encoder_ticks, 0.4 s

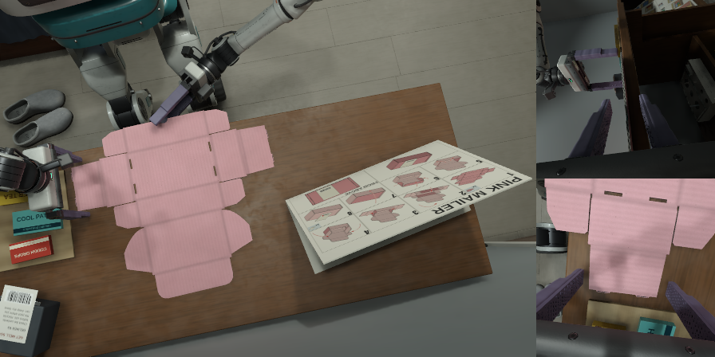R joints 92 47 -102 106 -89 76 -26, 444 -190 25, 0 7 -100, 100 -9 -1, 128. L joints 45 55 -115 115 -107 -45 -124, 335 34 2, 53 -85 0, 0 -1 -100, 44. Torso joints 289. Camera 705 211 997, -15 5 -99, 29 96 0
3098,2579,886,3256,1033,2911,1753,128,2561,2675,734,3352,828,1532,633,44,289

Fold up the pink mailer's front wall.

3041,2722,978,3171,1259,2777,1557,128,2559,2652,749,3344,850,1544,621,4,289
